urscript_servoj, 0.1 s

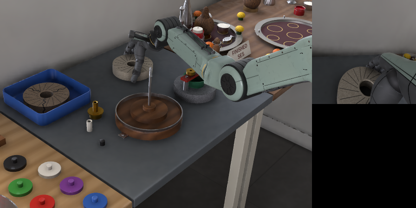R joints 87 44 53 -1 -53 31, 158 -813 18, 30 -17 -94, -36 -93 6, 115, tips 20 -28 140, 28 136 143, 5 133 147, -16 133 142. Torso joints 615. Base. Camera 871 519 854, -44 -71 -55, -86 50 4
servoj([1.5158, 0.7704, 0.9235, -0.0187, -0.9187, 0.5393])
rq_move(0)
set_thumb([0.020, -0.028, 0.140])
set_index([0.028, 0.136, 0.143])
set_middle([0.005, 0.133, 0.147])
set_ring([-0.016, 0.133, 0.142])
set_torso([0.615])
set_base([0.000, 0.000, 0.0000])

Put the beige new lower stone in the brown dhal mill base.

servoj([1.5148, 0.7691, 0.9222, -0.0177, -0.9202, 0.5381])
set_thumb([0.020, -0.024, 0.141])
set_index([0.027, 0.127, 0.147])
set_middle([0.005, 0.131, 0.147])
set_ring([-0.016, 0.128, 0.144])
set_base([0.000, 0.000, 0.0004])
